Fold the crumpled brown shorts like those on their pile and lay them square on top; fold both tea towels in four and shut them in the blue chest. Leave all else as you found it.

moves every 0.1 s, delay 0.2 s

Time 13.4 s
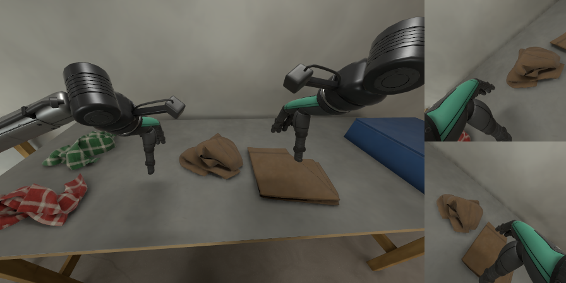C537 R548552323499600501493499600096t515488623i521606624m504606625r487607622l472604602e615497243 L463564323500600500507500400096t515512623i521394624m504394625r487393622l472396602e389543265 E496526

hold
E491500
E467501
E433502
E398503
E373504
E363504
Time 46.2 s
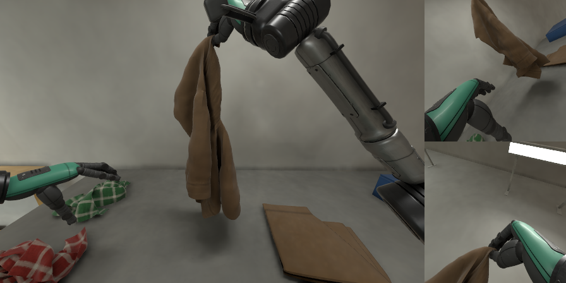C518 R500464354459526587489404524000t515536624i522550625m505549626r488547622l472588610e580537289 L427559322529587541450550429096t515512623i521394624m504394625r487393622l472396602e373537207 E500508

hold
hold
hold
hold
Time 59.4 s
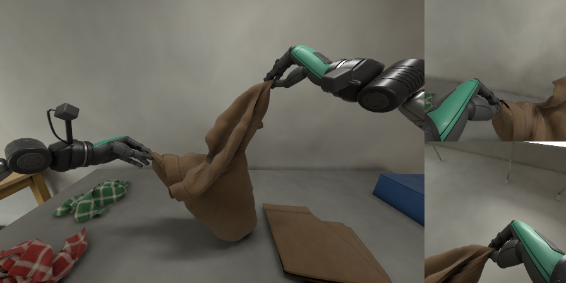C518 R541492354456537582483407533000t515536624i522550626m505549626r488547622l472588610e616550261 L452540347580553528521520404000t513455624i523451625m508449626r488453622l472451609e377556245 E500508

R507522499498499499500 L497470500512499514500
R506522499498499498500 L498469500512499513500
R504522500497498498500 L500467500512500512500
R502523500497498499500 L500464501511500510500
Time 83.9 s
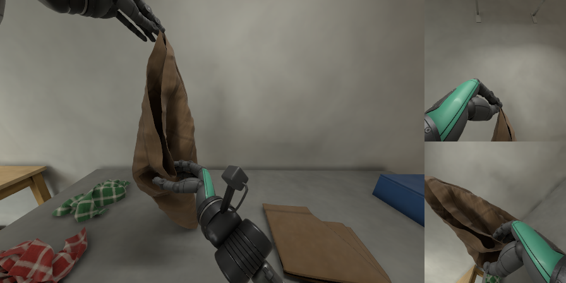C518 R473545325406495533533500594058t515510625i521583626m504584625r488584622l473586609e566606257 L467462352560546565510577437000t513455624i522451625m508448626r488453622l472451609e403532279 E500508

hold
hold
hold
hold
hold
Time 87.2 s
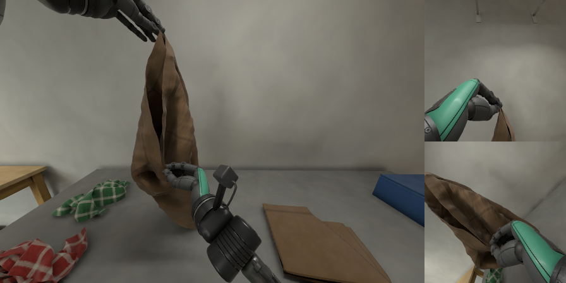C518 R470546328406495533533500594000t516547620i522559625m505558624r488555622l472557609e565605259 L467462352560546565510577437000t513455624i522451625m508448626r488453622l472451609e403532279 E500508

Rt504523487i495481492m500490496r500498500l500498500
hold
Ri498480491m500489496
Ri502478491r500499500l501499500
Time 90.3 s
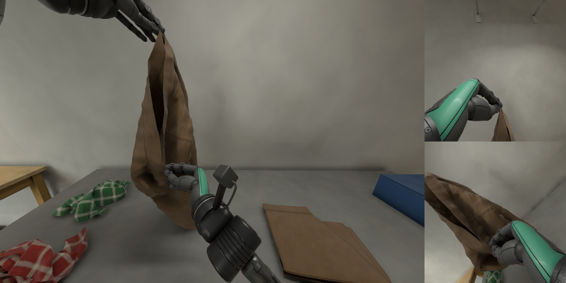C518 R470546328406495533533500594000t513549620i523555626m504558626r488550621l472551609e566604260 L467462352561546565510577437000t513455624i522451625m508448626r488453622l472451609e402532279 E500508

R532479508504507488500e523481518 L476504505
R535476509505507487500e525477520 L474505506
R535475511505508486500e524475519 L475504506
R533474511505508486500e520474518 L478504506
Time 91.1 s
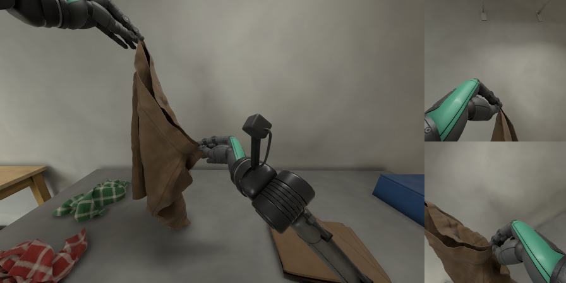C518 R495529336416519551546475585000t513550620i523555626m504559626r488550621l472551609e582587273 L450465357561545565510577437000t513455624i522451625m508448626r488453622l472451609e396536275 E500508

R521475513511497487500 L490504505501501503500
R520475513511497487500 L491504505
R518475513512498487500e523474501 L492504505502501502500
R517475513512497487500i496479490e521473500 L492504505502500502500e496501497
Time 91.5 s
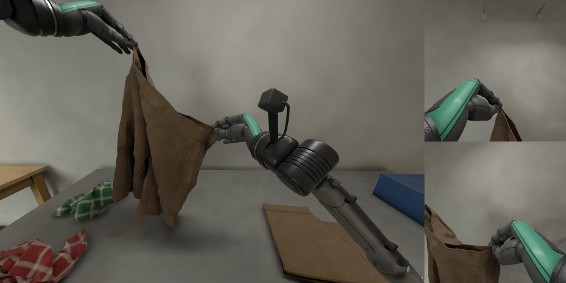C518 R504520342419528552537455581000t513550620i523555626m504559626r488550621l472551609e591578274 L445467359560546566507579439000t513454624i522451625m508448626r488453622l472451609e395538274 E500508

R516475514511497487500 L492505505502500502500
R515475515511497487500 L493504505502500502500
R514476515512497487500 L493506506501501502500
R513476517512497487500 L494506507501501502500
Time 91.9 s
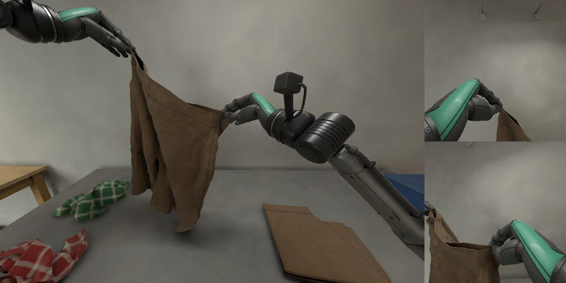C518 R511510348423534554524437574000t512550620i522555626m504559626r488550621l472551609e599567275 L442470362559546567505580441000t513454624i522451625m508448626r488453622l472451609e394539273 E500508

R512476518511497487500 L494507508501501503500
R511475520511498487500 L494508509502500503500
R511474522510500488500 L494509511
R509474527506505489500 L495512514501498502500
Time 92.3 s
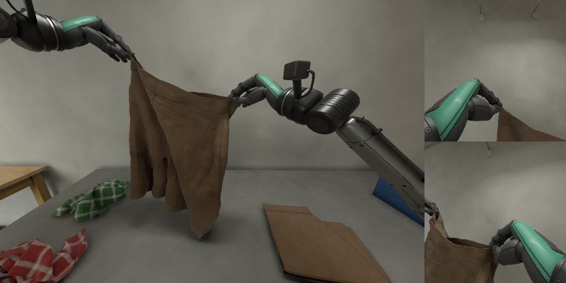C518 R516501355427539556507423563000t512550620i522555626m504559626r488550621l472551609e602556276 L439472365558547567501581442000t513454624i522451625m508448626r488453622l472451609e395540273 E500508

R507474531502509491500 L495514518500497503500
R505476535500511492500 L495518522500496503500
R505477535500511492500 L496518523500496503500
R503482530500510494500 L497516519500497502500
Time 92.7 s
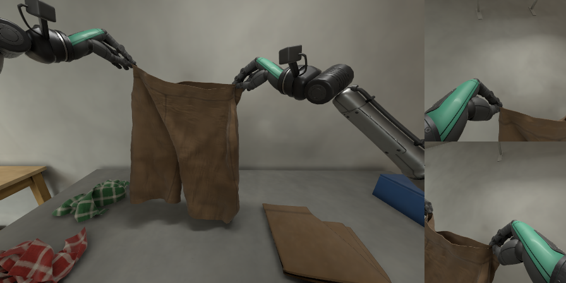C518 R520490367438545564500418558000t512550620i522555626m504559626r488550621l472551609e596546281 L437478372554548569500582443000t513454624i522451625m508448626r488453622l472451609e396542275 E500508

R502487522501508496500 L498510513500498501500
R501493511 L499505506
hold
hold
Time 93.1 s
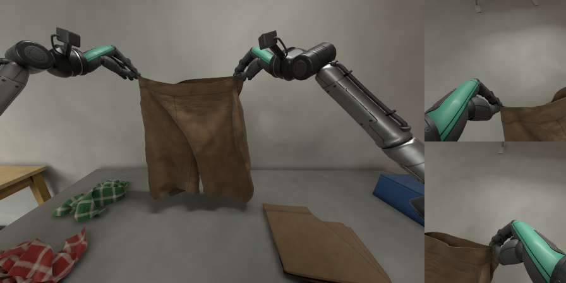C518 R522484379449550571500418557000t512550620i522555626m504559626r488550621l472551609e589539285 L436484379551549571500582443000t513454624i522451625m508448627r488453622l472451609e398543276 E500508

hold
hold
hold
hold
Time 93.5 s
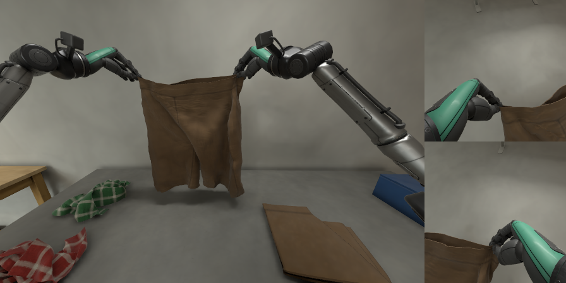C518 R522484379450549571500418557000t512550620i522555626m504559626r488550621l472551609e589539285 L436484379550549571501582443000t513454624i522451625m508448627r488453622l472451609e397543276 E500508

L500498498
hold
hold
hold
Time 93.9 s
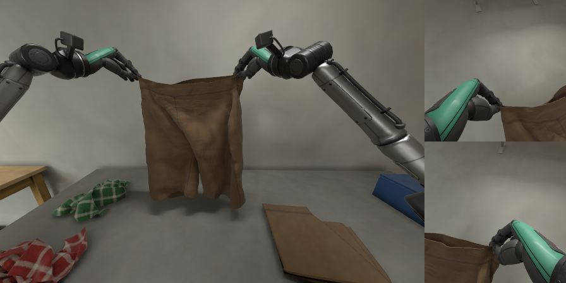C518 R522484379450549571500418557000t512550620i522555626m504559626r488550621l472551609e589539285 L436484379550549571501582443000t513454624i522451625m508448627r488453622l472451609e397543276 E500508

hold
hold
hold
hold
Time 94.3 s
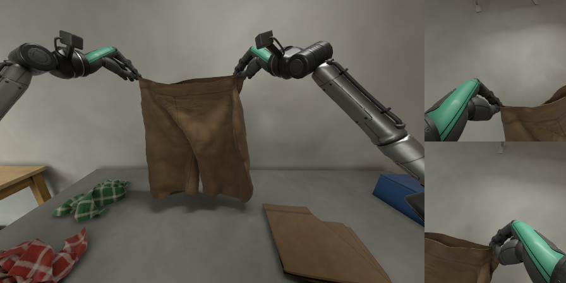C518 R522484379450549571500418557000t512550620i522555626m504559626r488550621l472551609e589539285 L436484379550549571501582443000t513454624i522451625m508448627r488453622l472451609e397543276 E500508

hold
hold
hold
hold
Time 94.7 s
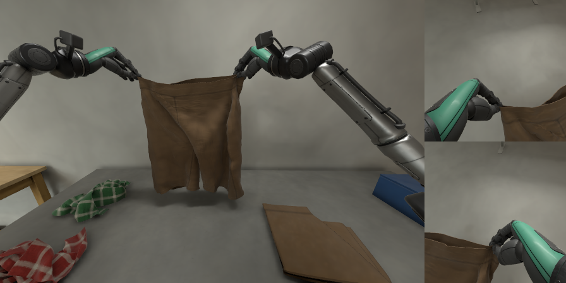C518 R522484379450549571500418557000t512550620i522555626m504559626r488550621l472551609e589539285 L436484379550549571501582443000t513454624i522451625m508448627r488453622l472451609e397543276 E500508

hold
hold
hold
hold
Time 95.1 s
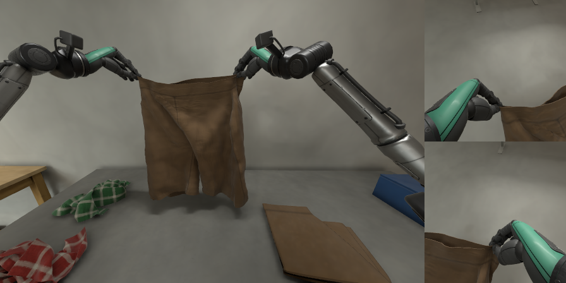C518 R522484379450549571500418557000t512550620i522555626m504559626r488550621l472551609e589539285 L436484379550549571501582443000t513454624i522451625m508448627r488453622l472451609e397543276 E500508

hold
hold
hold
hold
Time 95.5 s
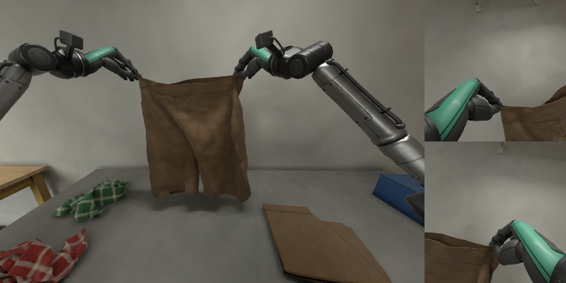C518 R522484379450549571500418557000t512550620i522555626m504559626r488550621l472551609e589539285 L436484379550549571501582443000t513454624i522451625m508448627r488453622l472451609e397543276 E500508

hold
hold
hold
hold
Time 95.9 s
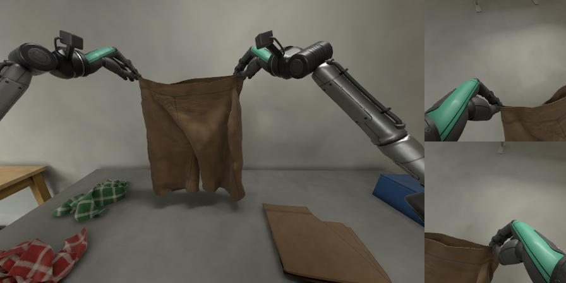C518 R522484379450549571500418557000t512550620i522555626m504559626r488550621l472551609e589539285 L436484379550549571501582443000t513454624i522451625m508448627r488453622l472451609e397543276 E500508

hold
hold
hold
hold
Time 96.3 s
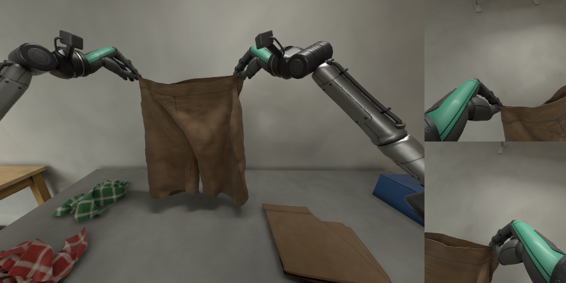C518 R522484379450549571500418557000t512550620i522555626m504559626r488550621l472551609e589539285 L436484379550549571501582443000t513454624i522451625m508448627r488453622l472451609e397543276 E500508

hold
hold
hold
hold
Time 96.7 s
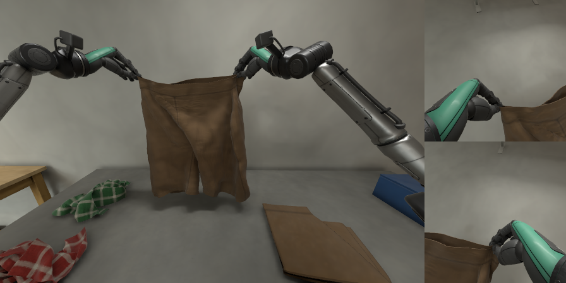C518 R522484379450549571500418557000t512550620i522555626m504559626r488550621l472551609e589539285 L436484379550549571501582443000t513454624i522451625m508448627r488453622l472451609e397543276 E500508

hold
hold
hold
hold
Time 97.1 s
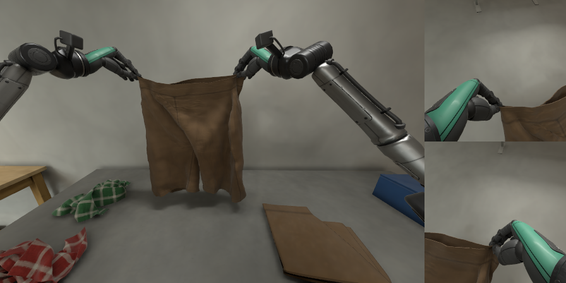C518 R522484379450549571500418557000t512550620i522555626m504559626r488550621l472551609e589539285 L436484379550549571501582443000t513454624i522451625m508448627r488453622l472451609e397543276 E500508

hold
hold
hold
hold
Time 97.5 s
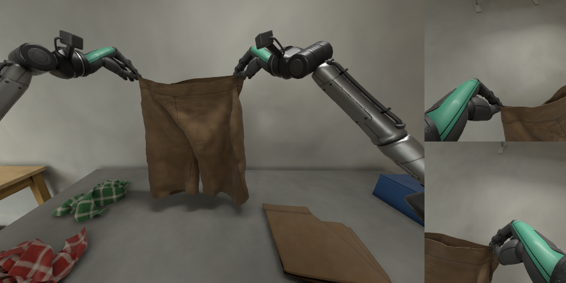C518 R522484379450549571500418557000t512550620i522555626m504559626r488550621l472551609e589539285 L436484379550549571501582443000t513454624i522451625m508448627r488453622l472451609e397543276 E500508

hold
hold
hold
hold
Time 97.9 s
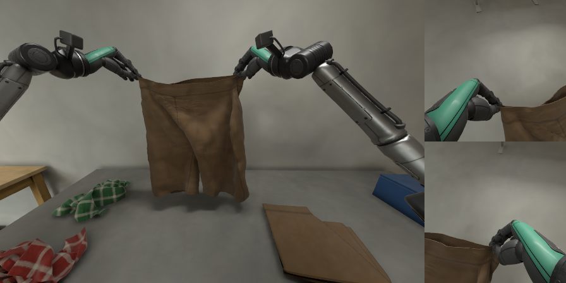C518 R522484379450549571500418557000t512550620i522555626m504559626r488550621l472551609e589539285 L436484379550549571501582443000t513454624i522451625m508448627r488453622l472451609e397543276 E500508

hold
hold
hold
hold
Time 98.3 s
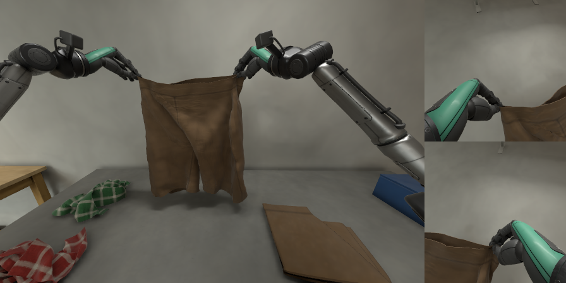C518 R522484379450549571500418557000t512550620i522555626m504559626r488550621l472551609e589539285 L436484379550549571501582443000t513454624i522451625m508448627r488453622l472451609e397543276 E500508

hold
hold
hold
hold
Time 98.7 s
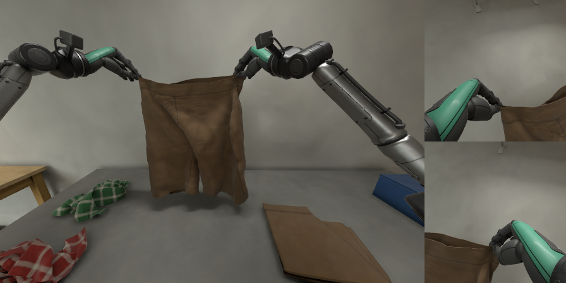C518 R522484379450549571500418557000t512550620i522555626m504559626r488550621l472551609e589539285 L436484379550549571501582443000t513454624i522451625m508448627r488453622l472451609e397543276 E500508

hold
hold
hold
hold
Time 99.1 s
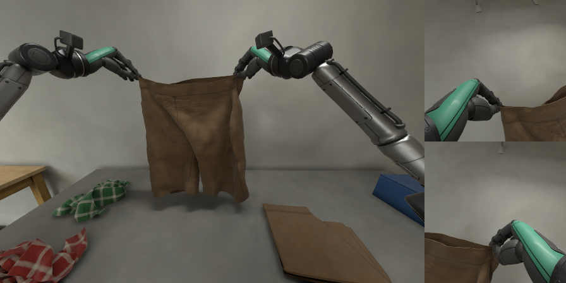C518 R522484379450549571500418557000t512550620i522555626m504559626r488550621l472551609e589539285 L436484379550549571501582443000t513454624i522451625m508448627r488453622l472451609e397543276 E500508

hold
hold
hold
hold
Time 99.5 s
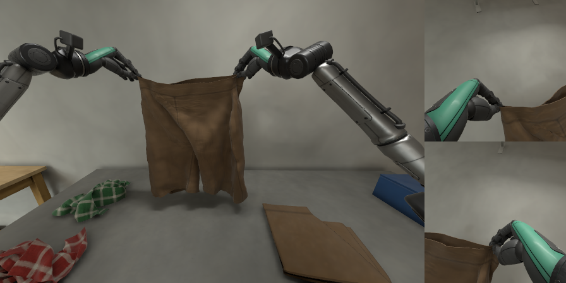C518 R522484379450549571500418557000t512550620i522555626m504559626r488550621l472551609e589539285 L436484379550549571501582443000t513454624i522451625m508448627r488453622l472451609e397543276 E500508

hold
hold
hold
hold
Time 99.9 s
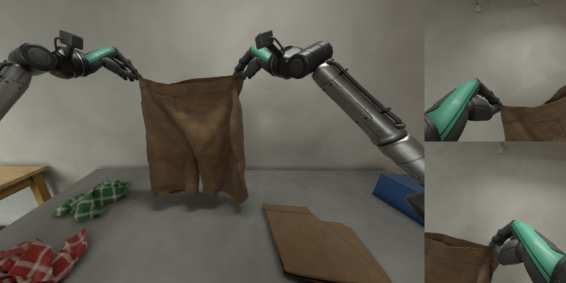C518 R522484379450549571500418557000t512550620i522555626m504559626r488550621l472551609e589539285 L436484379550549571501582443000t513454624i522451625m508448627r488453622l472451609e397543276 E500508

hold
hold
hold
hold
